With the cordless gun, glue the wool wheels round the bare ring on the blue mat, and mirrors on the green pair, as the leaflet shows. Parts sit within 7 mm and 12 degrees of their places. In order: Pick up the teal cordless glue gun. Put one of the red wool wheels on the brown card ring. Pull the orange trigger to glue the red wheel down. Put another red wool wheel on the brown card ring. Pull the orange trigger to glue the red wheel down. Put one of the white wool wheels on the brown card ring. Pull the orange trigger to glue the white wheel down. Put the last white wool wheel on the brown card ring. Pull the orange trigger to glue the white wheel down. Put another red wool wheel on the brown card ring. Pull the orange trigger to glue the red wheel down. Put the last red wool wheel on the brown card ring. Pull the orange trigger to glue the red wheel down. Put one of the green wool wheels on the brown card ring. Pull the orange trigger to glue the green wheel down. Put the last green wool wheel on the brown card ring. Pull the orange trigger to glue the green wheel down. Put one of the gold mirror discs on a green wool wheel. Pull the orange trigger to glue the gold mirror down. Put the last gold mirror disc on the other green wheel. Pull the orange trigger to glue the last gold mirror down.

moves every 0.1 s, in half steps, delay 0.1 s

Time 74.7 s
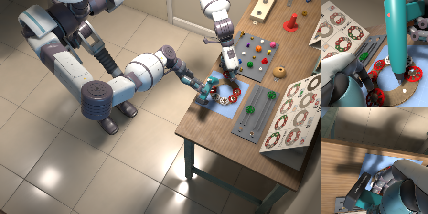C562 R526837451575512435522588542036t524550654i533596656m506616655e420757396 L560859487502600497461504592021t524471634i526415636m509444579e522788622

Rt508523491
Rm500499499
Rm500492500
hold
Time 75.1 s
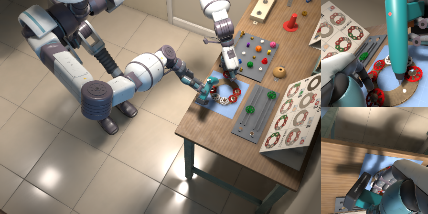C562 R526837451575512435522588542041t525550654i533597656m506624654e420757396 L560859487502600497461504592021t524471634i526415636m509444579e522788622

hold
hold
Lt502492497
hold
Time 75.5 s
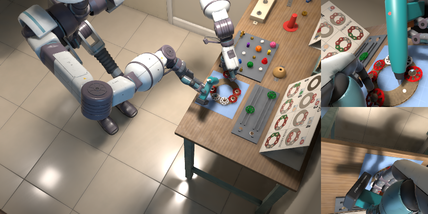C562 R526837451575512435522588542039t525550654i533597656m506621655e420757396 L560859487502600497461504592021t524471634i526415636m509444579e522788622

hold
R490482481 L477504488
R480466458 L454512476500498500500
R480458430 L437520468
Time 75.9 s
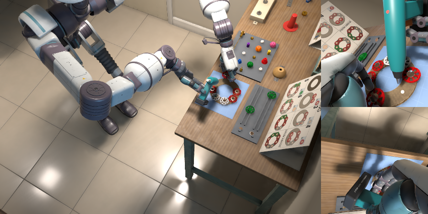C562 R525835449575512435522588542039t525550654i533597656m506621655e419757396 L558860485501600497461504592021t526471634i526415636m509444579e522788622

R488466415498500500500 L438524470
R497474417e450472473 L460532480
R502482434 L485536493
R503488462498500500500 L498532500e503504494
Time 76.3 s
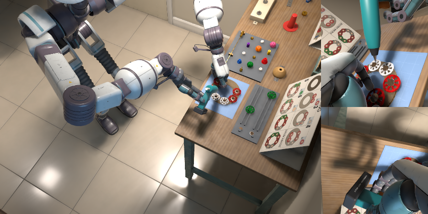C562 R523828431575512435522589541039t525550654i533597656m506621655e405749387 L548866480502600497460504592021t526471634i526415636m509444579e523794619

L500522502
hold
hold
hold
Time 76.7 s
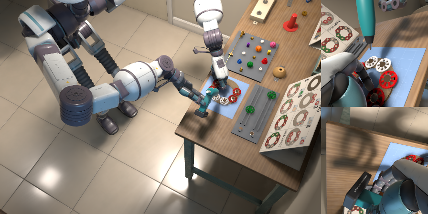C562 R523828429575511435522589541039t525550654i533597656m506621655e404749387 L548869480502600497460504592021t526471634i526415636m509444579e523794618

Lt499492498
Lt499494498i500506497
Lt500498499i500502499
L500500500t500501500i501500500
L500498500i500499500
L500496500t500502500i500499500
L500496500t500502500i499498500
L500494500t500504500i500496500m500501505
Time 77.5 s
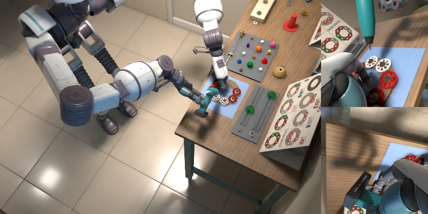C562 R523828429575511435522589541039t525550654i533597656m506621655e405749387 L548868480502600497460504592023t526472634i525413635m509444579e523794618

L500488500t499506504i499493502m500500507
L502482498t496508509i498491507m500500507
L509474489t497506509i498494507m500500507
L518470478t495503505i498496506m500501506
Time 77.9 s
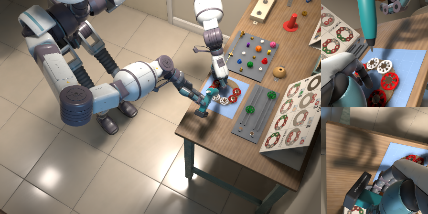C562 R523828429575511435522589540039t525550654i533597656m506621655e405749387 L548866480502600497460504592035t523480640i524404640m509445586e523793618

L534470459t499501501m500501505
L547476442
L557484429t501500500m500500502
L563492423500500500500t501500500
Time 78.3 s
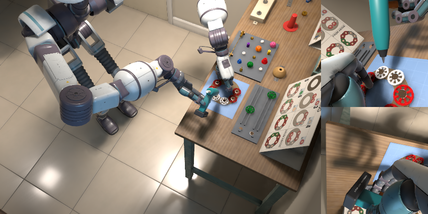C562 R523828429575511435522589540039t525550654i533597656m506621655e405749387 L554861473502600497460504592037t522482643i522402644m509446592e526795611

L565494422e522524414
L566494420e520518411
L568494420e518514409
L565496422500502498500
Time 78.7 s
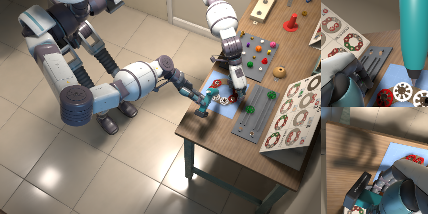C562 R523828429575511435522589540039t525550654i533597656m506621655e405749387 L568859457501600497460503592037t522482643i522402644m509446593e531801594

L563496423
L559498429
L543510450
L525520472
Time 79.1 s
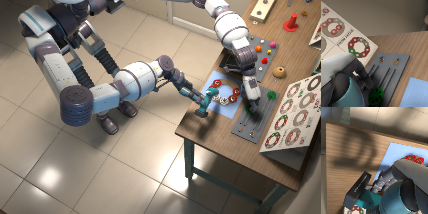C562 R523828429575511435522589541039t525550654i533597656m506621655e405749387 L583859440500600497461503592037t523482643i522402644m509446593e534804571

L509520491
hold
L500500502498500500500
hold
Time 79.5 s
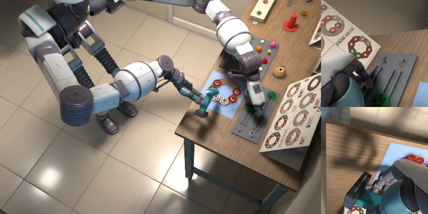C562 R523828429575511435522589540039t525550654i533597656m506621655e405749387 L585861437501600497461503592037t523482643i522402644m509446593e533805570

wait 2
L500500500
hold
L502500498
hold
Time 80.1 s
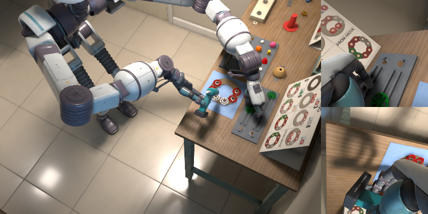C562 R523828429575511435522589541039t525550654i533597656m506621655e405749387 L585862437501600497461504592037t523482643i522402644m509446593e533806570

hold
hold
L498512502t501498497i501502497
L496524502t502495492i502505492
L496530502500500498500t502495492i502504492
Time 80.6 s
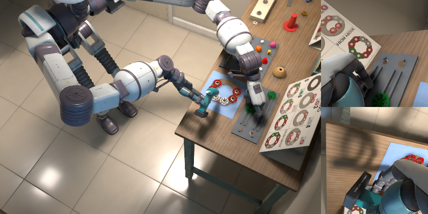C562 R523828429575511435522589541039t525550654i533597656m506621655e405749387 L585863437501600497461503592035t523480641i523404643m509446593e533807569

L498522502t500499500i500501500m500500499
L498514502t500496500i500503500m500500497
Lt499500500i500500499m499500500
Lt500498499i501503497m500500499
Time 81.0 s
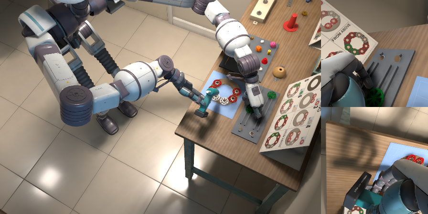C562 R523828429575511435522589541039t525550654i533597656m506621655e405749387 L584867438502600497461504592029t524476637i524408638m509446591e532808570

Lt500496500i501505498m500500497
Lt500501497i500500498m500500501
Lt500498497i500501499
Lt500496498i500503500m500500503
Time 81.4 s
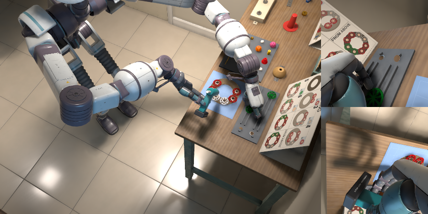C562 R523828429575511435522589541039t525550654i533597656m506621655e405749387 L584867438502600497461504592026t524474634i525410635m508446592e532808570

Lt501492499
Lt501496500i501505500
Lt500500499i500502499
Lt500499498i501504498m500500498
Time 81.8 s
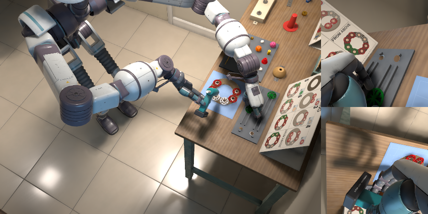C562 R523828429575511435522589540039t525550654i533597656m506621655e405749387 L584867438502600496461504592021t524471634i525414636m508446593e532808570

Lt500498499m500500496
L500498500t500496499i500504499
L498480504500498500500i500503499m500500496e506484505
L497464512500494500500t500497499m500500496
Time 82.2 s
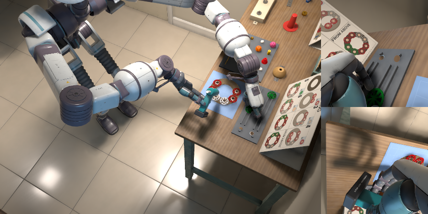C562 R523828429575511435522589541039t525550654i533597656m506621655e405749387 L584867438502600497461504592021t524471633i525414635m508446589e533808570

L493456534500482500500i501504499m500500496
L489464555500470500500m500500496
L486474571500464500500t500497499m500500496
L483486577500462500500t500496499i500505498m500500496
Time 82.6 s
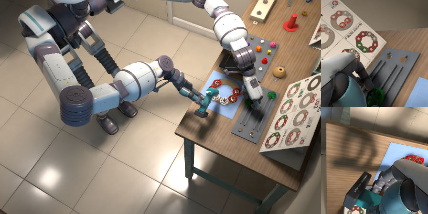C562 R523828429575511435522589541039t525550654i533597656m506621655e405749387 L583859446503600497448504585021t524471633i525414635m508446584e533804577

L481498579502462500500t500495499i500506498m500500497
R504500502 L483500579502462500500t500494498i501507498m500499497
R525502514 L483500579502462502500t500493498
R552506529 L483500581502462502500i501508497e489482559
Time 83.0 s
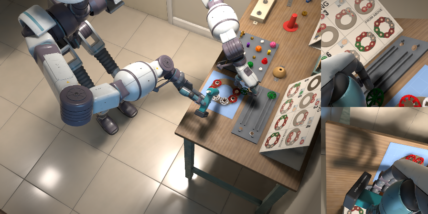C562 R524828430575511435522589541039t525550654i533597656m506621655e405749387 L579858462503600497427504568021t524471633i525414635m508445580e531802592

R574510543 L483502581502462500500t500492498i501509497e489480555
R584514548 L485504581502462500500
R578520551 L483502579502462500500
R566526550e566522550 L483500575502462500500
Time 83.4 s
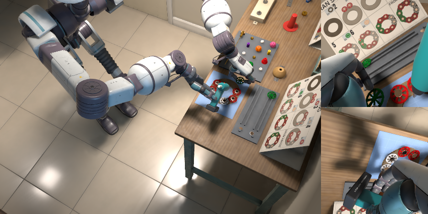C562 R541831440575511435522589540039t525550654i533597656m506621655e421754398 L575858480504600498409504542021t524471634i525414636m508445579e527798607

R544530546 L484500565502468500500
R527524537 L487500551502476500500
R510516519 L493500530502486502500
L497500510
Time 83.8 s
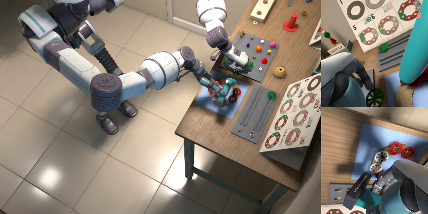C562 R547836447575511435522589540039t525550654i533597656m506621655e428757404 L572858491504600499403504526021t524471634i525414636m508445579e525796613

Lt501494498i501506498
L500500498502500500500t501496499i501504499
R500498502
Lm500500501
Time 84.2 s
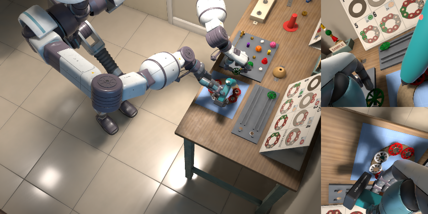C562 R547836447575511435522589540039t525550654i533597656m506621655e429758404 L572858491503600499403503525021t524471634i525414636m508445579e525796613

hold
hold
Rt504524491m500486500
Rt503524491
hold
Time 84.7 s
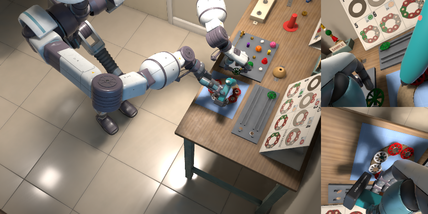C562 R547836447575511435522589541036t524550654i533597656m506614655e429758404 L572858491503600500403503525021t524471634i526414636m508445580e525796613

Rm500489498
Rm500486497
Rm500484497
hold
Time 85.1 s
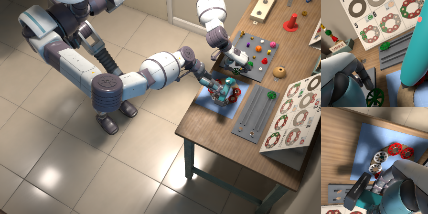C562 R547836447575511435522589541032t524549654i533596656m506607654e429758404 L572858491503600500403503525021t524471634i526414636m508445580e525796613

hold
hold
Rm500517500
Rm500518500
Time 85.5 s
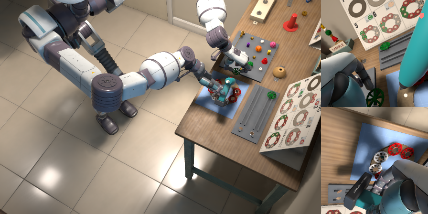C562 R547836447575511435522589541031t524549654i533596655m505605654e429758404 L572858491503600500403503525021t524471634i526414636m508445580e525796613

Rm501518500
Rt506524491m501513499
Rt509523491m500502500
Rt510523491m499495500
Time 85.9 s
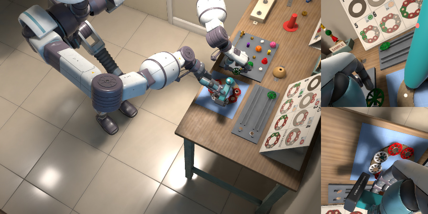C562 R547836447575511435522589541041t522550654i533596656m506626654e429758404 L572858491503600500403503525021t524471634i526414636m508445580e525796613

hold
hold
hold
R487484485 L492506477
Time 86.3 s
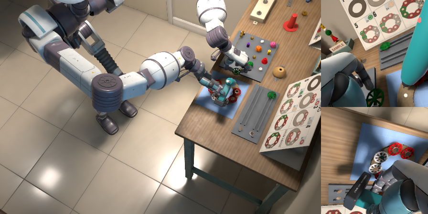C562 R547836447575511435522589541039t525550654i533597656m505621654e429758404 L572858491503600500403503525021t524471634i526414636m508445580e525796613

R475468468 L484516450
R456462454 L480524434i501505498e513534441
R442472455502500500500 L480530436t500496499e511532443
R439478462 L488534459498500498500m500500501
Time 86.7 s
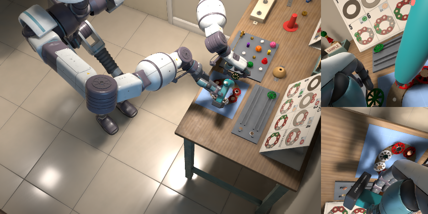C562 R543832442575511435522589541039t525550654i533597656m505621654e423754400 L570861483503600500403503525021t524471634i526414636m508445580e527800605

R448484473 L493538483i500504498
R469490487 L500530500i500505498
L500520502i500504498
hold
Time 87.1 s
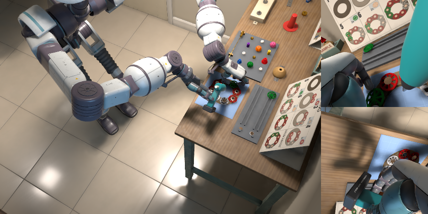C562 R532828436575512435521589541039t525550654i533597656m505621654e413751392 L568869478504600499403504525021t524471634i525414635m508445581e527805600

L500504500
Li501505498m500500499
R500498500 Lt500495498i501506498
Lt500496499i501505499
Lt500499500i500502500
L500502500t500501500i500499500m500500501
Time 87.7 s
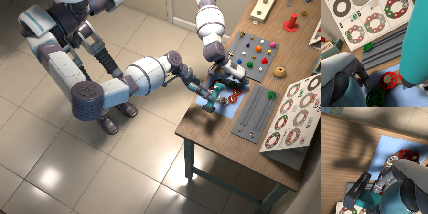C562 R532828436575512435521589541039t525550654i533597656m505621654e414751392 L568869477504600499403504525022t524472633i525413635m508445581e527805600

L500500500
L500498500t500502500i500498500
hold
L500494502t500503500i499496500m500500502
L500488502t500506503i499494502m500501506
L502482500500502500500t497508509i497491508m500500507
L509476495500508500500t497506508i498493509m500500507
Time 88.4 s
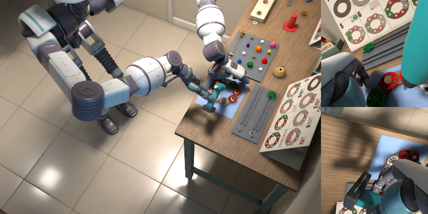C562 R532828436575512435521589541039t525550654i533597656m505621654e414751392 L568867478504600499403504525030t524476635i524408637m508445585e527805601

L519474490500514500500m500500506
L536472483500520500500
L548476480500526502500t499501501
L559482473500532502500t500501501m500500501e509484491
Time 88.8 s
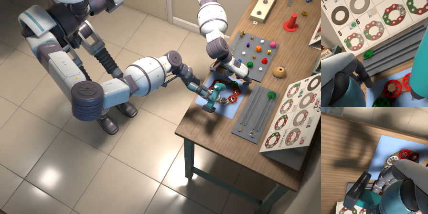C562 R532828436575512435521589541039t525550654i533597656m505621654e414751392 L573862475504600499407504536037t521481642i522402645m508445592e528802600

L567490470500536500500t502501501e510486483
L571496466498536500500t502500500m500500501e510492475
L573496466498536500500
L573496466498536500500
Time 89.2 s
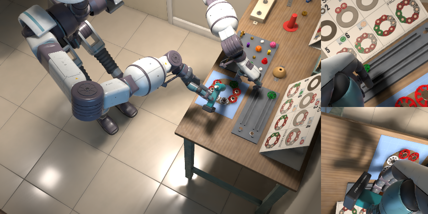C562 R532828436575512435521589541039t525550654i533597656m505621654e414751392 L585860470502600499417503555038t522482643i522402645m508445592e530800597

L573494466498536500500
L571494466498536500500
L571496468498534500500
L569496468498534500500
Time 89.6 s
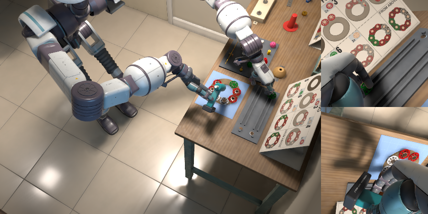C562 R532828436575512435521589541039t525550654i533597656m505621654e414751392 L602859462501600498436502577038t523482643i522402645m508445593e533801584

L563498470498530498500
L544510478498522498500
L523524490500512498500e501504468
L510520497
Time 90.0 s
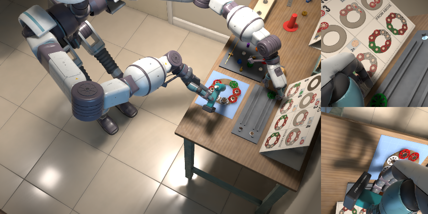C562 R532829436575512435521589541039t525550654i533597656m505621654e414751392 L614860457501600497451503587038t523482643i522402645m508445593e534802573

hold
hold
hold
L500510502t500499497i500501497
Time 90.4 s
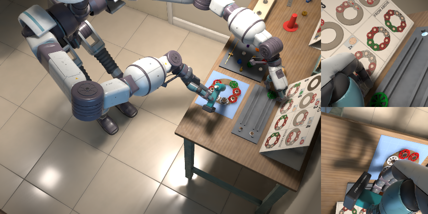C562 R532828436575512435521589541039t525550654i533597656m505621654e414751393 L614862457502600498452503588038t523482643i522402645m508445593e534802572

L500520502498500500500t501495492i501504492
L498526502t502495492i502504492
L498522500t500499500i500501500
L498514500t500497500i500504500m500500498
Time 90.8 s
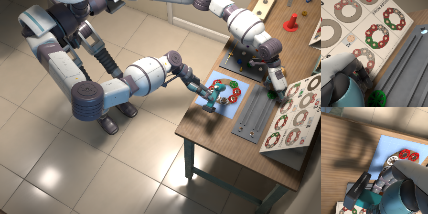C562 R532828436575512435521589541039t525550654i533597656m505621654e414751392 L614866457502600497452504588031t524477635i524406637m508445593e534804572

L500504500t500500499i500500499m500501500
Lt501498499i501503497m500500499
Lt501496500i501504498m500500496
Lt500500498i500500498m500500501
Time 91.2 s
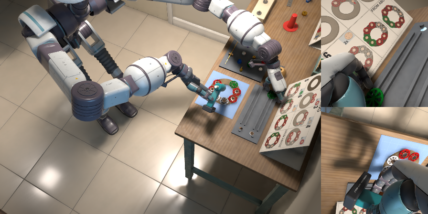C562 R532828436575512435521589541039t525550654i533597656m505621654e414751392 L614867457502600497452504588029t524476636i524408637m508446592e533805572

Lt500498497i500502499m500500502
Lt500496497i500504499
Lt500492499i501505500
Lt500496500i501505500
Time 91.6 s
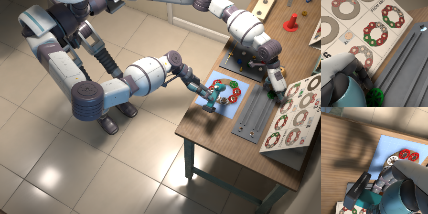C562 R532828436575512435521589541039t525550654i533597656m505621654e414751392 L614867457502600497452504588023t524472633i525413635m508446593e533805572

Lt500502500i500501500
Lt500500499i500504499m500500499
Lt500498498i500503498m500500496
L500498500t501496499i501504499
